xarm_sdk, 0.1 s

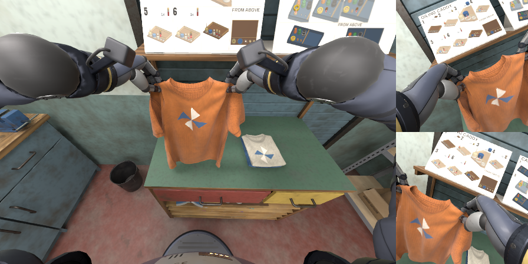R 460 -85 1242, 38 34 -86, 91 1 40, 0, tips 14 54 119, 24 57 126, 4 59 127, -12 50 122, -28 52 110. L 465 110 1243, 36 -36 -86, -92 4 -40, 0, tips 15 -52 119, 25 -58 126, 3 -57 125, -12 -51 122, -28 -53 109. Base. Head 0 47. Camera 130 0 1433, 68 0 -73, 0 -100 0
right.set_servo_cartesian([459.7, -85.2, 1242.5, 154.9, -18.2, 98.8])
right.set_gripper_position(0)
right.move_thumb(13.7, 53.5, 118.7)
right.move_index(24.3, 56.9, 126.0)
right.move_middle(4.1, 58.6, 127.0)
right.move_ring(-12.3, 50.3, 122.1)
right.move_little(-28.0, 51.9, 109.6)
left.set_servo_cartesian([464.7, 109.7, 1242.8, -155.1, -18.1, -101.0])
left.set_gripper_position(0)
left.move_thumb(15.3, -52.1, 119.1)
left.move_index(24.5, -58.0, 126.2)
left.move_middle(3.5, -57.5, 125.2)
left.move_ring(-12.3, -51.4, 121.7)
left.move_little(-27.6, -52.9, 109.0)
base.move(0.0, 0.0, 0.0)
head.move(-0.1, 47.0)

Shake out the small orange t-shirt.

right.set_servo_cartesian([459.4, -85.2, 1242.6, 154.9, -18.2, 98.8])
right.move_thumb(19.8, 74.9, 104.6)
right.move_index(19.2, 34.5, 115.5)
right.move_middle(5.0, 44.1, 119.8)
right.move_ring(-12.3, 50.2, 122.1)
right.move_little(-27.9, 52.8, 109.5)
left.set_servo_cartesian([464.6, 109.7, 1242.9, -155.1, -18.1, -101.0])
left.move_thumb(19.6, -75.5, 104.2)
left.move_index(19.3, -34.7, 115.2)
left.move_middle(4.6, -46.6, 120.0)
left.move_ring(-12.5, -52.0, 121.7)
